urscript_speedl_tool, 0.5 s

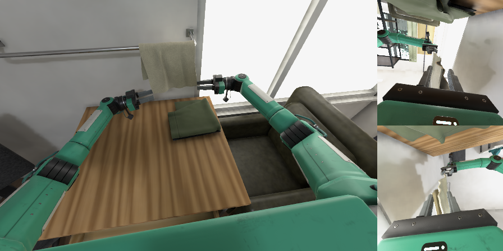R 56 433 652, -100 7 1, -1 0 -100, 35. L -195 467 616, 94 -11 31, -31 0 95, 40. Base. Head -9 49. Camera 1444, 0 75 66, 100 0 0

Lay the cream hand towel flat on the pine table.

speedl(in_tool([-0.003, -0.002, 0.054, -0.01, 0.00, 0.01]), a=5) # right
rq_move(180) # right
speedl(in_tool([-0.005, 0.000, 0.052, 0.02, 0.01, 0.00]), a=5) # left
rq_move(172) # left
set_base([0.000, 0.000, 0.000])
set_head([0.00, 0.00])
